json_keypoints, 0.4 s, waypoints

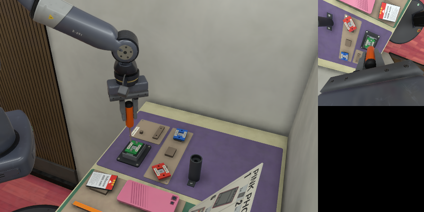R 471 -135 174, 0 -1 -100, -99 13 0, 23. Base. Camera 267 -829 714, 33 75 -57, 92 -39 1
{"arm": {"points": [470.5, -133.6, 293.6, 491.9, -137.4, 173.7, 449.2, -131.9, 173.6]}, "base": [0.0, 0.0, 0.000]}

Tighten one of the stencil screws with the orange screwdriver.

{"arm": {"points": [470.0, -132.8, 273.2, 486.7, -135.6, 153.2, 452.5, -131.3, 153.3]}, "base": [0.1, -0.1, 0.000]}
